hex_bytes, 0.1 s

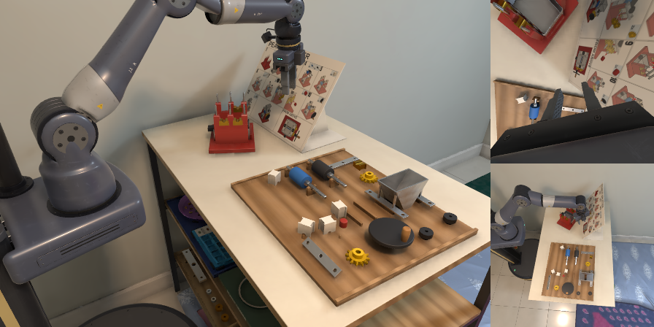R 119 370 1066, 5 100 8, 50 -10 86, 38. Base. Camera 1423, -2 51 86, 100 3 0

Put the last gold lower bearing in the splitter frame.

6B67E68287D27EC8E2A89800800800
